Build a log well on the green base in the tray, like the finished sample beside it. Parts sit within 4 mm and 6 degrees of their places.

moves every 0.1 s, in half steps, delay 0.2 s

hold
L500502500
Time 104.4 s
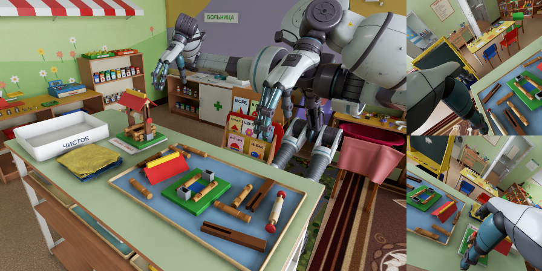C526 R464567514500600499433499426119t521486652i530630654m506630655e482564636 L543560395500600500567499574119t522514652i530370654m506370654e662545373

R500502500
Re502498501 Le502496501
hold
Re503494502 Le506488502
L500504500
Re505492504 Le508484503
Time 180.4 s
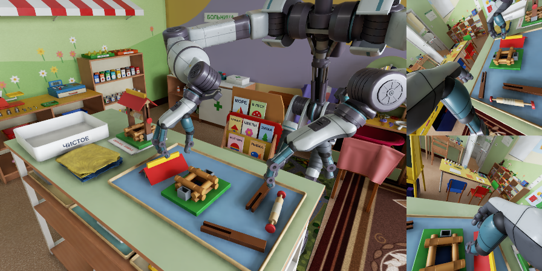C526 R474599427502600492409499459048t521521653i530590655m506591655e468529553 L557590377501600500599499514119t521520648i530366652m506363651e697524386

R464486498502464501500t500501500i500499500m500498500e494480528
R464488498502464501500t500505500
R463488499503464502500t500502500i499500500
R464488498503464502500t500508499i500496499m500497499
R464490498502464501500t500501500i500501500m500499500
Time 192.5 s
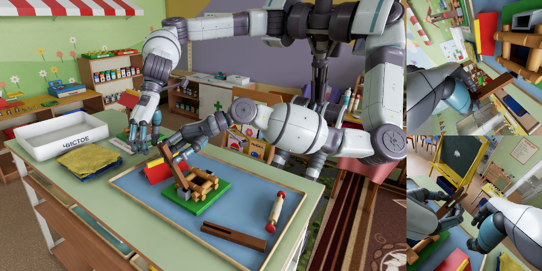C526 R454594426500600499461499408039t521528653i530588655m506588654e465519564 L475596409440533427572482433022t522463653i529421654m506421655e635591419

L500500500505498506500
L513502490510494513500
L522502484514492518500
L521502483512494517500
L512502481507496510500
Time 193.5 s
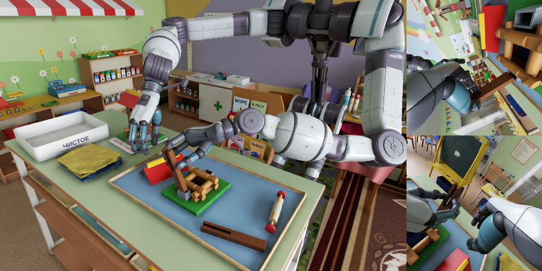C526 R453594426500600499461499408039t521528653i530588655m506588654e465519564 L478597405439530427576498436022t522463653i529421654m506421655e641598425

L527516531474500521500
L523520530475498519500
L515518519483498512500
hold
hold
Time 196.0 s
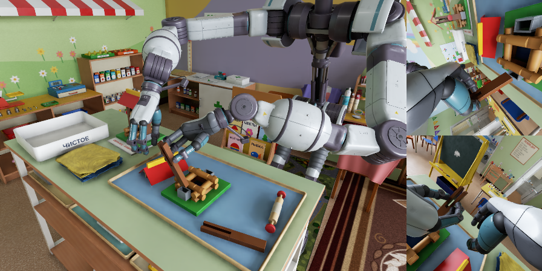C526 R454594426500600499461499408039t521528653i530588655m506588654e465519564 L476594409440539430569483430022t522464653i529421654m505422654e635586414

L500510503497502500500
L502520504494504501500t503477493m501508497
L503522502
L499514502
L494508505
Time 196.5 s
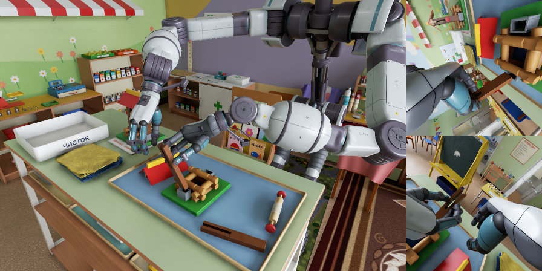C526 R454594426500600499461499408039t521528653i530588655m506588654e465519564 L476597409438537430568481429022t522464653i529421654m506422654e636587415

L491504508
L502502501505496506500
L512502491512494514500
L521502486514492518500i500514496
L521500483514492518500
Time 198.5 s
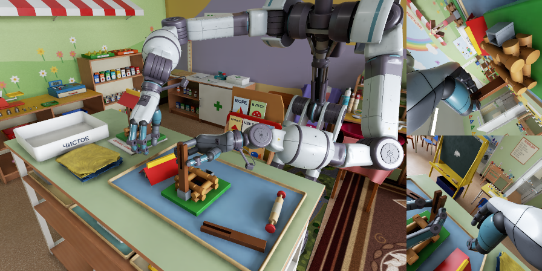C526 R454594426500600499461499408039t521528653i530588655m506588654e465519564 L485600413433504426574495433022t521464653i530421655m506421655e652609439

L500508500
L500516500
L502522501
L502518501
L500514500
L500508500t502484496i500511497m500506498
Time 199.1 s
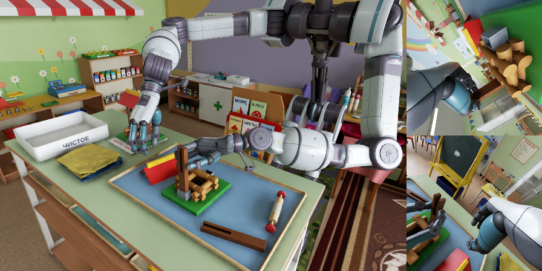C526 R454594426500600499461499408039t521528653i530588655m506588654e465519564 L485604413433504426574496433022t522464653i530421655m506421655e652610440

L500506500t501494499i500504499m500502499
Lt500501500i500499500m500499500
hold
Li500499500m500499500
Lt501500500i500499500m500499500
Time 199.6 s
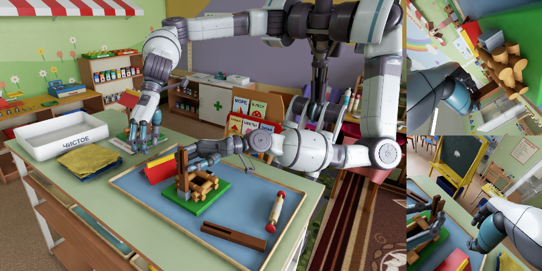C526 R454594426500600499461499408039t521528653i530588655m506588654e465519564 L485605413433504426574496433025t521465653i530419655m506420655e652611441

Lt501502500i500497500m500497500
Lt501507500i500493500m500492500
Lt500507500
Lt500504500i500496500m500496500
hold
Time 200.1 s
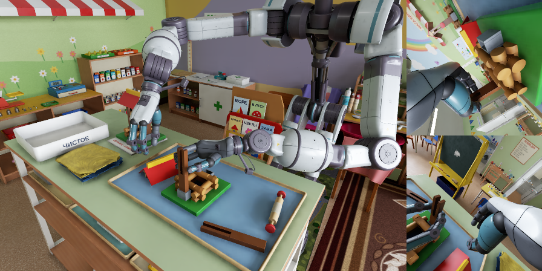C526 R454594426500600499461499408039t521528653i530588655m506588654e465519564 L485605413433504426574495433034t522470653i530414655m506415655e652611441

hold
hold
hold
hold
hold
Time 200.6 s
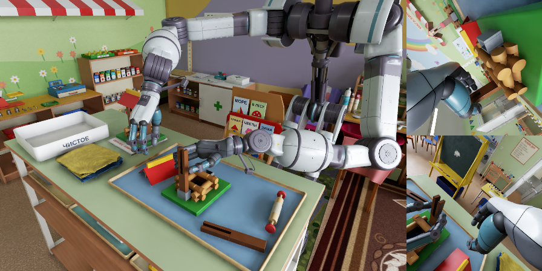C526 R454594426500600499461499408039t521528653i530588655m506588654e465519564 L485605413433504426574495433039t522472653i530412655m506412655e652611441

hold
hold
Re498480496
Re497460490
R501498498e497450488
R501500498e499450484
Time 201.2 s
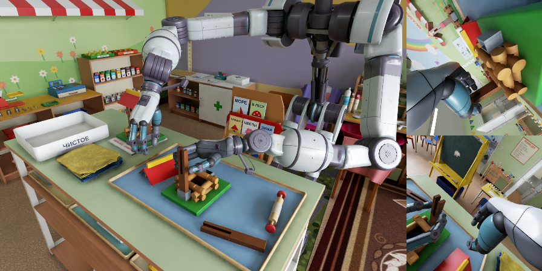C526 R454595426500600499461499408039t521528653i530588655m506588654e465518564 L485605413433504426574495433039t522472653i530412655m506412655e652611441

Re501450486
Re502448484
R500502503e502450484
Re503452482
Re506448479
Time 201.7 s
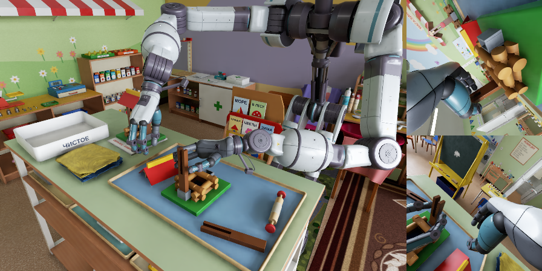C526 R454594426499600499461499408039t521528653i530588655m506588654e465504560 L485605413433504426574495433039t522472653i530412655m506412655e652610441

Re508448473 L500498500
hold
hold
hold
hold
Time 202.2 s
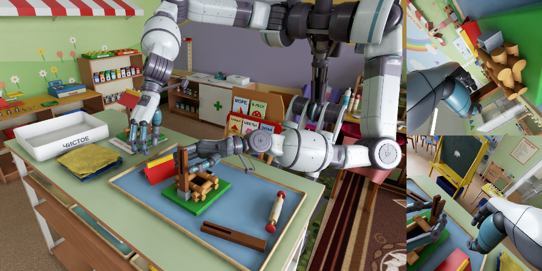C526 R454594426499600499461499408039t521528653i530588655m506588654e466492555 L485605413433504426574496433039t522472653i530412655m506412655e652611441

hold
L503498502
L519492522
L536484538503500500500t500499500i500502500m500501500
L544480531512498491500
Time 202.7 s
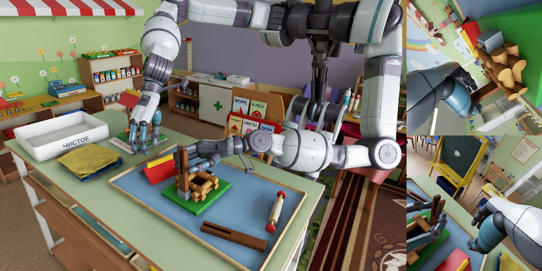C526 R454594426499600499461499408039t521528653i530588655m506588654e466493555 L485605414433504426574495433039t522472653i530412655m506412655e654611442

L542480507522498481500i500501500
L539482489528500476500
L539486479529500475500
L538486476529500475500
L539486475529500475500e511448433
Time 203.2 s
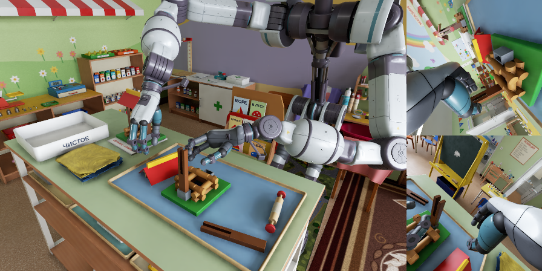C526 R454594426499600499461499408039t521528653i530588655m506588654e466493555 L496602419435521427574496433037t522471653i530413655m506413655e660607434

L542486472531498473500
L543486470531498473500
L541484466529498475500
R502502494 L541486463529498475500
R515512471e505500466 L544486463532496474500
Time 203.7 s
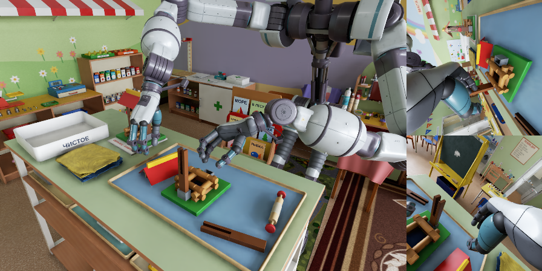C526 R454594426499600499461499408039t521528653i530588655m506588654e466493555 L507600413445554436574497433037t522471653i530413655m506413655e663594417

R530520445e510504437 L545486461532496474500
R536526420e515516418 L548486456531496476500
R534528406e520526405 L551488453531494476500
R534526400e527524402 L552486452531494476500
R537526402e531526403 L556488453531494476500
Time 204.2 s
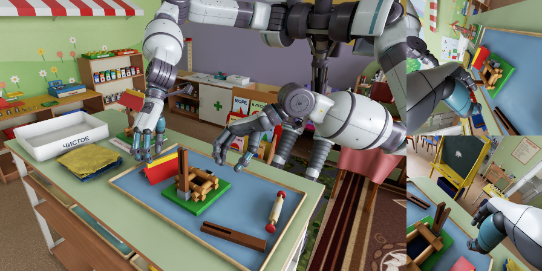C526 R459598416500600499461499408039t521528653i530588655m506588654e468494544 L519598404461579453575498434037t522471653i530413655m506413655e666581406

R542528406e534530406 L562486449531492476500
R549530409e538532411 L567488445531490476500
R562530416e539530419 L572486439531490479500
R571528423e540526425 L578490434530488480500
R580532438e538526434 L585492432528486483500
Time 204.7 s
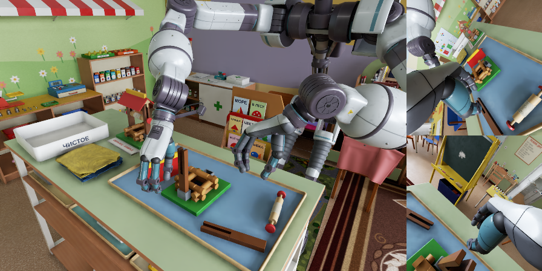C526 R471606388500600500461500408039t521528653i530588655m506588654e479503514 L538595391484596478579499439037t522471653i530413655m506413655e672570398

R586530450e537522442 L587492433524484485500
R592528465e533520450 L583494438519484489500
R597532478e529520459 L575502444513484490500
R594532492e522520471 L558508457508486493500
R587530501e517518478 L536512472504492498500
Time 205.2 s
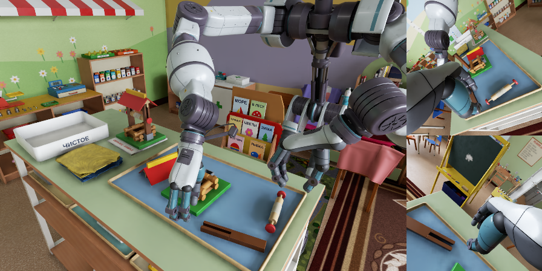C526 R491614374500600499461499408039t521528653i530588655m506588654e486508501 L558594376497600497586501449037t522471653i530413655m506413655e682565397

R564528506500502500500 L517508488501496498500
R542522504 L504502495
R518514503
R506506502
hold
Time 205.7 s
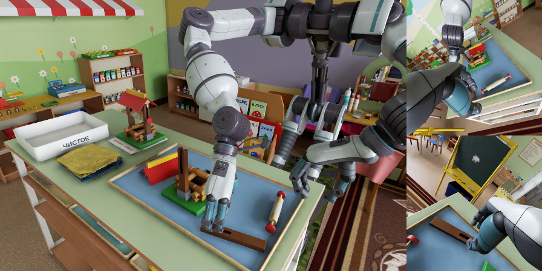C526 R510621374499600499460499408039t521528653i530588655m506588654e491513496 L567595369501600501589500455037t522471653i530413655m506413655e688563397

hold
hold
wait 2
R501516498500498500500
R501530498
R501540498e504540501
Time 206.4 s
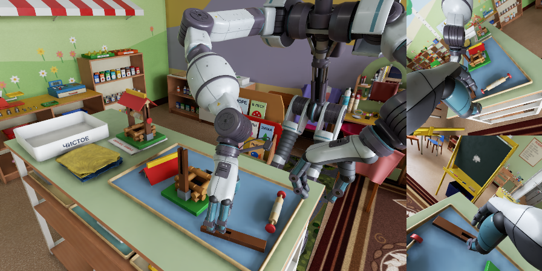C526 R511622374499600499460499408039t521528653i530588655m506588654e491513496 L567595369501600501589500455037t522471653i530413655m506413655e688563397

R500536497t500501500i500498500m500499500e500550507 L500500500
R500532500t500505500i500495500m500495500
R502524501t500508500i500492500m500492500
R498506499t500510500i500493500m500489500
Rt500503500i500495500m500495500
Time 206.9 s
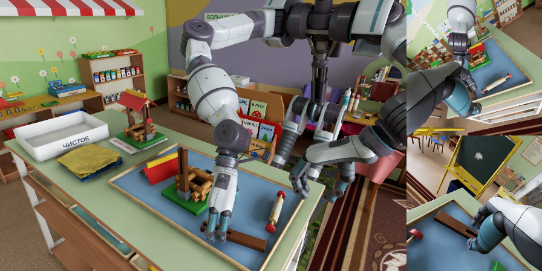C526 R511631374500600500461500408037t521529653i530586655m506587654e491523496 L567596370501600501589500455037t522471653i530413655m506413655e688563397

Rt500498500i500499500m500499500
R500504500t501509497i500493498m500497498
Rt502521494i500487496m500494497
Rt503530490i499482494m500491496
hold
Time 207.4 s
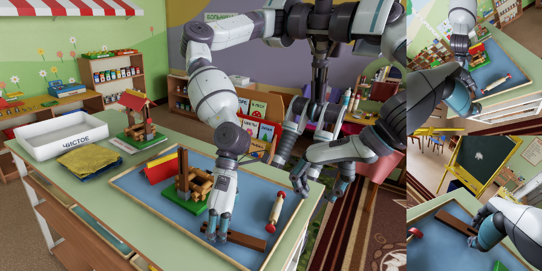C526 R511632373499600499461499408025t521534653i530580655m506580654e492524496 L567595369501600501589500455037t522471653i530413655m506413655e688563397

Ri499482494m501490497
hold
hold
hold
R500478500500496503500
R502454501504490505500
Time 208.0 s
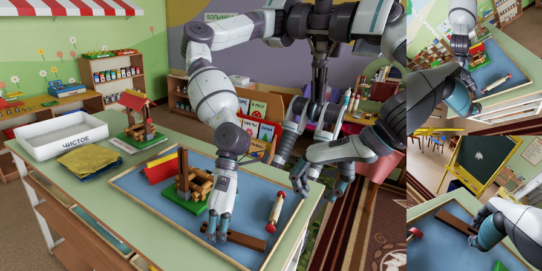C526 R511632373499600499461499408022t521537653i529579654m506579654e492524496 L567595369501600501589500455037t522471653i530413655m506413655e688563397

R502444504506482512500
R503452510511476518500e503440490
R501458516511474521500t503526491m500491496e504438491
R501458518510472523500
R501462526507472523500
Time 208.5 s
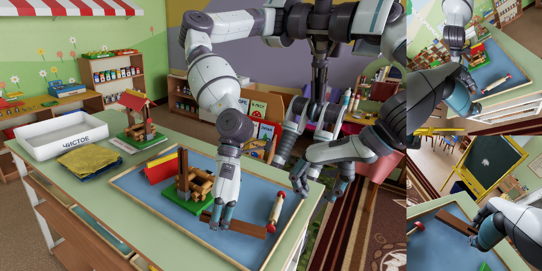C526 R511621375488599504474501403022t521537652i529579654m506579654e491515496 L567595370501600501589500455037t522471653i530413655m506413655e688563397

R499466532507472523500
R496466532507472523500
R496470535506472522500e493450512
R499474537505472524500e491458516
R498474539502472524500e481474528
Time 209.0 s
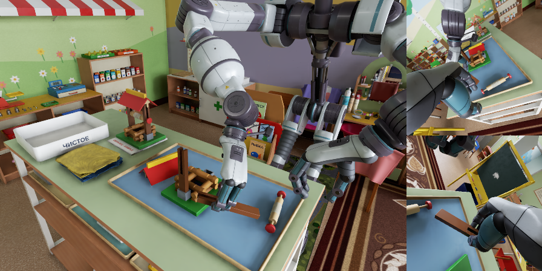C526 R510612383466594504500504400022t522537652i529579654m506579654e489501497 L567595369501600501589500455037t522471653i530413655m506413655e688563397

R497474540502472524500e474490538
R494476541500472523500
R496478542497472523500
R494478544497472523500
R494480544497472523500
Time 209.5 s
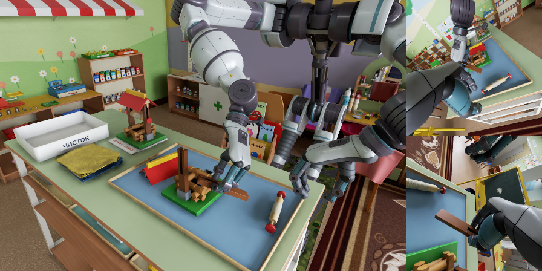C526 R508604393446584493524508403022t522537652i529579654m506579654e484494505 L567595369501600501589500455037t522471653i530413655m506413655e688563397

R494482544495472524500e472500549
R493484545493472522500e465518562
R491484548493474522500e467516563
R489484547490474523500e470508565
R492486547489472521500t502527491e472510567
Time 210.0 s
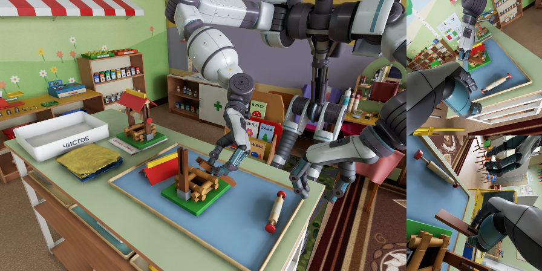C526 R506598404433570473547511412022t522537652i529579654m506579654e477493519 L567595369501600501589500455037t522471653i530413655m506413655e688563397

R492486547489472521500e468524581
R492490550490472520500e467544593
R489486547485472519500e470540598
R488492549484472518500e477534593
R488492549484472518500
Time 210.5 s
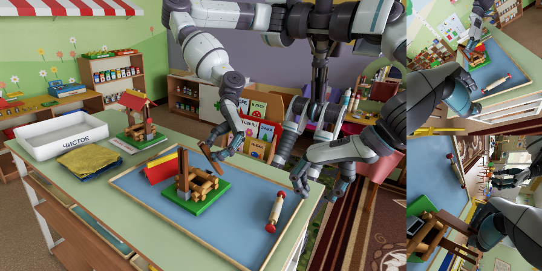C526 R504594415431552449565514425022t521537652i529579654m506579654e469499539 L567595369501600501589500455037t522471653i530413655m506413655e688563397

R489496547484472518500
R491504538486478515500
R492510527490484510500
R496508512494490505500
hold
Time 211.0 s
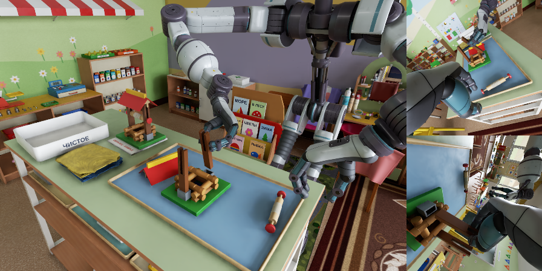C526 R502592426439534428579515440022t521537652i529579654m506579654e465508563 L567595370501600501589500455037t522471653i530413655m506413655e688563397

hold
hold
hold
hold
hold
R503510500503502500500
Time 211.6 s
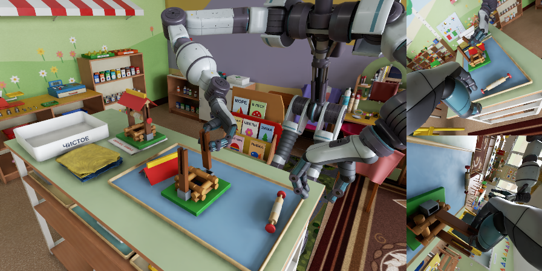C526 R502593427441532426580516442022t521537652i529579654m506579654e464511567 L567595369501600501589500455037t522471653i530413655m506413655e688563397

R504520501
R504522501502502501500
R503516500
R506508495e501500483
R510504493500502497500
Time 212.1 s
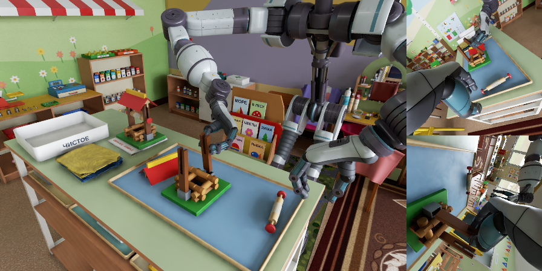C526 R502596427440532427579517442022t521537652i529579654m506579654e465513566 L567595369501600501589500455037t522471653i530413655m506413655e688563397

R503500500496504492500
R490500510490506487500
R479500517485508483500
R478502519485506483500
R481502508490504490500
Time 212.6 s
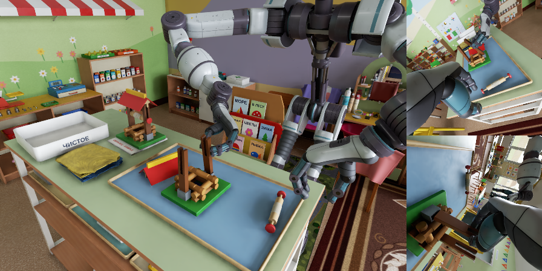C526 R502597427439533428578511439022t520537652i529579654m506580654e465517567 L567595369501600501589500455037t522471653i530413655m506413655e688563397

R487502497
R497504500491500506500
R509506514483500512500e507538520
R518510526478500519500
R519508527474500521500
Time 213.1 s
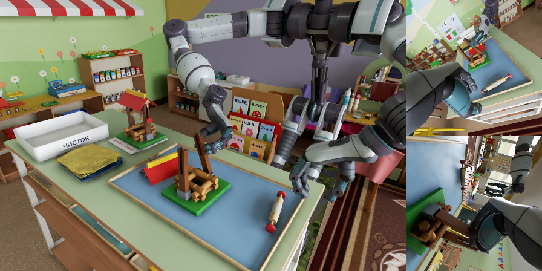C526 R499597429439530427577500436022t520537652i529579654m506580654e466525575 L567595369501600501589500455037t522471653i530413655m506413655e688563397

R521514529474500521500
R521516529475500519500
R514512518485500513500
hold
hold
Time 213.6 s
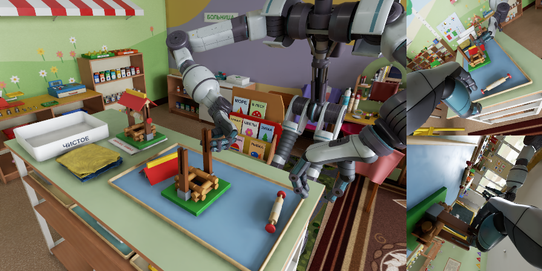C526 R504599436436504423577499436022t521537652i529579654m506580654e469538581 L567595370501600501589500455037t522471653i530413655m506413655e688563397

R500500500499500502500
hold
hold
hold
R500508500
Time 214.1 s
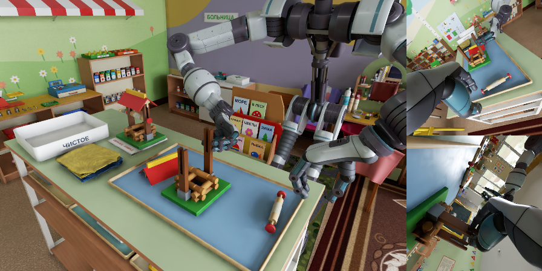C526 R504599437436500423577499436022t521537652i529579654m506580654e469540582 L567595369501600501589500455037t522471653i530413655m506413655e688563397

R502518501e502504491
R502522501
R501518498
R500516500502500501500
R500510500t502521494i500486496m500493498
Rt500507498i500495498m500497499
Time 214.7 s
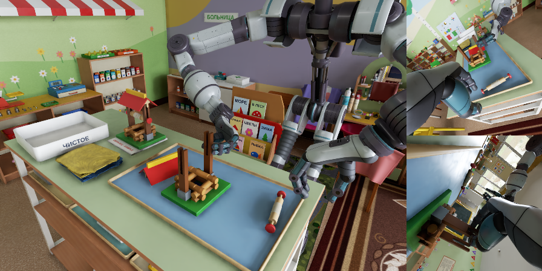C526 R505603437436500423577499436022t521537652i529579654m506580654e470542580 L567595369501600501589500455037t522471653i530413655m506413655e688563397

R500504500t500499500i500501500m500501500
R500502500
Ri500501500m500501500
Rt500500499m500501500
Rt500498500i500503500m500503500
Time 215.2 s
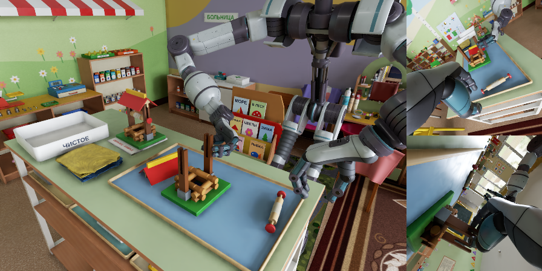C526 R505605437436500423577500436026t521534653i529581654m505581654e470542580 L567595369501600501589500455037t522471653i530413655m506413655e688563397

Rt500494500i500507500m500507500
Rt501493501i500507500m500506500
Rt501495501i500504500
hold
Ri501500500
Rt500501500
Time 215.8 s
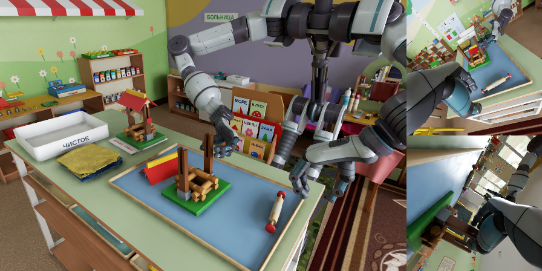C526 R505605437436500423577500436040t521528653i529588654m505588654e470542580 L567595369501600501589500455037t522471653i530413655m506413655e688563397

R503500502 L499502502
R515494519 L491518518
R530486540 L482536539
R525472562e500482550 L475550559
R513456575e499466570 L469556570
R494448581e505456589 L467560573
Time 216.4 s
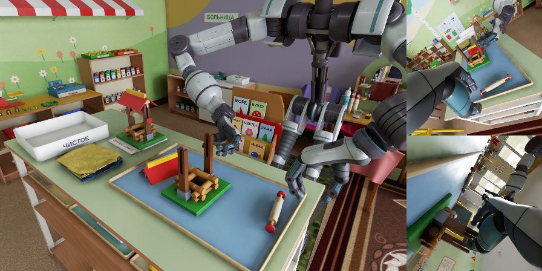C526 R508604441436501423577500436039t521528653i530588654m505588654e470542583 L565599373501600501589500455037t522471653i530413655m506413655e688565398

R479446580e511452601 L467562570
R471446578e518448602 L470560563
R469448577e524448607 L475560556
R465446576497500500500e533448608 L482546537
R465448576e540450609 L492538524
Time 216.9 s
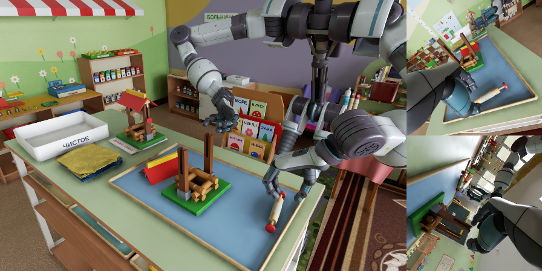C526 R506591461436501423577500436039t521528653i530588654m505588654e472531607 L557615392501600501589499455037t522471653i530413655m506413655e685574403

R465452572 L497516508
R470466565 L500508503
R475480549
R483496532
R489502514
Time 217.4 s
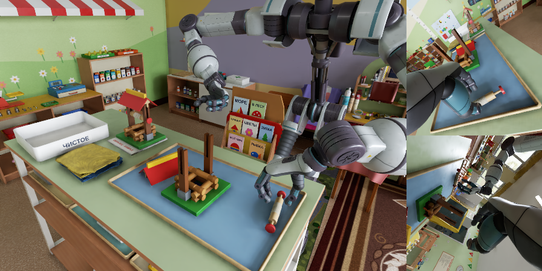C526 R498578481436500423577500436039t521528653i530588654m505588654e483518634 L555623397501600501589500455037t522471653i530413655m506413655e684578406

R495502504
hold
L500500500
hold
hold
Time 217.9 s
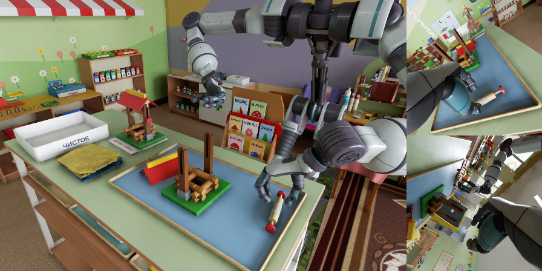C526 R495578485436500423577499436039t521528653i530588654m505588654e486516639 L555623397501600501589500455037t522471653i530413655m506413655e685578406

hold
L500516500
L498532499499500502500
L500542500
L498538499t500498500i500503500m500503500
L499532502t500495500i500506500m500506500
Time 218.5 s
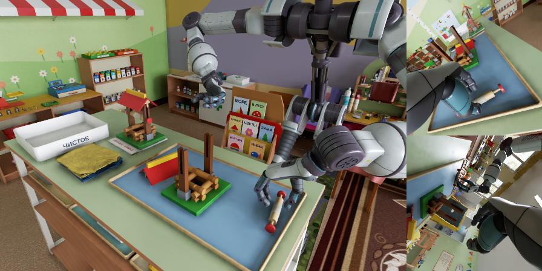C526 R495578485436500423577499436039t521528653i530588654m505588654e486516639 L555627397500600501589500455037t522471653i530413655m506413655e685579407

L499522502t500492500i500509500m500509500
L500512500t499490500i500506500m500506500
Lt499496500i500506500m500506500
Lt499500500i500504500
Lt501491497i500508498m500505498
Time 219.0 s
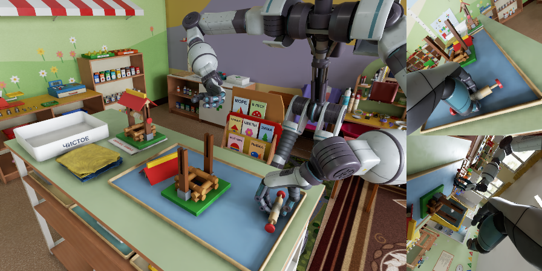C526 R495578485436500423577499436039t521528653i530588654m505588654e486516639 L554633397500600500589500455021t521463653i530421655m506421655e684582409

Lt502479493i500512495m500507496
Lt503475491i499514494m500507496
Lt502478493i499513495
Lt502476492i499516495m501509497
Lt503474491i500518494m501510496
